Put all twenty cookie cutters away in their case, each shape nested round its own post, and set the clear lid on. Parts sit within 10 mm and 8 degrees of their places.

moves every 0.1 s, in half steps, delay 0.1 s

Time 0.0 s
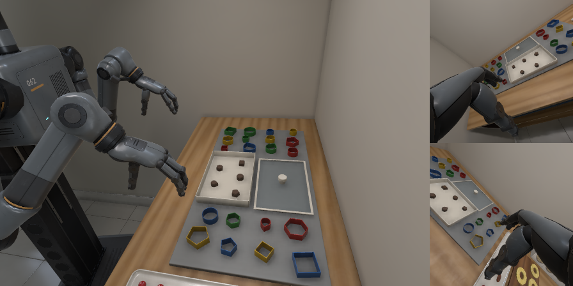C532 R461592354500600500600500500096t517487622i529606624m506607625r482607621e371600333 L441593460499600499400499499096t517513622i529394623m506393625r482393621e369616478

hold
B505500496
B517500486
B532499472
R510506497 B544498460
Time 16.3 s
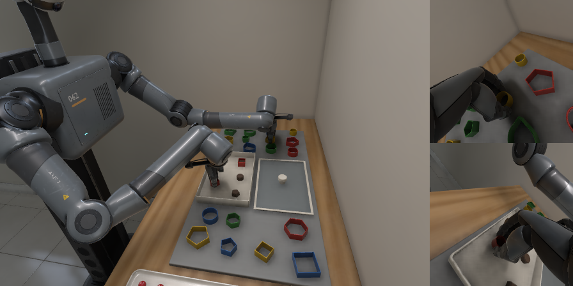C532 R489644415501600499487501599022t517527623i525566624m506565624r487542557e422607344 L552646485499600499475499403033t517480624i526429625m506430625r487460567e457604476

Lt501493499i500501500m500503499r500500499
Rt502508498i500495499m500496499r500501499 L499498498t501491499r500500497
R500502500t501503500i500498500m500499500r500501500 L497490500t500493499
R500504500t500499500i500501500m500501500r500499500 L498478501i500503499r500500497
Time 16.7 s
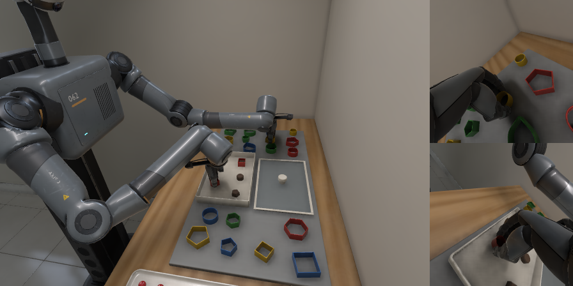C532 R489644415501600499487501599023t517527623i525567624m506566624r486543557e422607344 L552646484499600499475499403032t517478624i526429625m506430625r487460565e457604476

R498506501t499499500i500501500m500501500r500499501 L501464502t500493499i500504499m500504499r500500497
Rt499498500i500502500m500502500 L500454500r500500497
R499496498t500498500i500502500m500503500 L496460495500506500500t501491498i500505499m500506498r500500497
R499488498t500495500i501506500m500506500r500500501 L491474492500514500500r500500497
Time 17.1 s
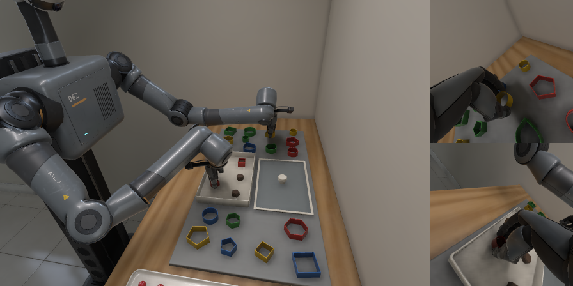C532 R489645415501600499487501599027t517524624i525569625m506568625r487542557e422607344 L552637484499600499475499403032t516478624i526430625m506430625r487460561e458603476

R500470500t500491500i501510500m500510500r500499505 L485486484500524500500e478522517
R500456500t500492500i501508500r500498506 L480492478500532500500
R502454496500502500500r500499506 L477498477500536500500m500505499r500499498
R504462492498504501500m500502500r500500504 L477500475500536500500
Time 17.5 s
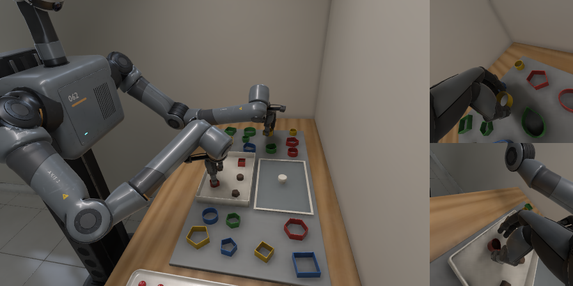C532 R489638415501600499487501599045t517516624i526578625m506577625r487540563e423606343 L548635481499600499456499410031t516478623i526430624m506431624r487460558e454608479

R508478484498508501500r500500503 L477500475500536500500t501489498m500506498r500499499
R511492479500512500500 L477502475498536501500t501488498i500506499r500498499
R511498476502512499500 L477502475498536501500m500507498
R512498473500512500500 L479500476500538500500t502487498
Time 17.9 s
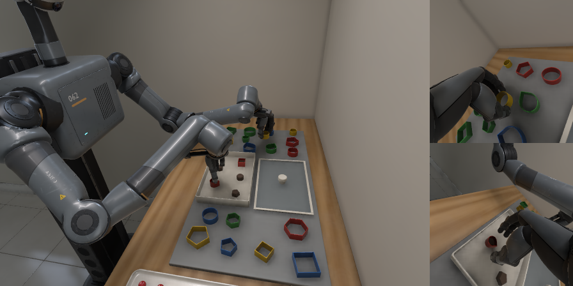C532 R491633411501600499494501600047t517515624i526579625m506578625r487540566e423604342 L543635475499600499433499426031t516478623i526430624m506431624r486458556e446614483

R512500473500514500500 L479500476500538500500
R513500474500514500500 L479500476500536500500
R513500474500512500500 L479500476500536500500
R511500476500512500500 L479500476498536501500
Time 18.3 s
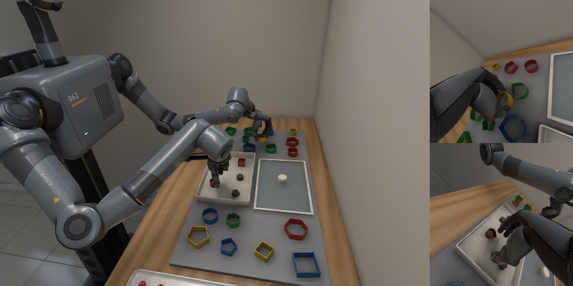C532 R493633405501600499504501600047t517515624i526579625m506578625r487540566e421605339 L538635470499600500414499448031t517478624i526430625m506431625r486457556e440618486

R511500476500514500500 L477500475498536501500
R513500474500514500500 L476500476500536500500e479508525
R513500474500512500500 L479500476500536500500
R511498476500512500500 L479500476498536501500
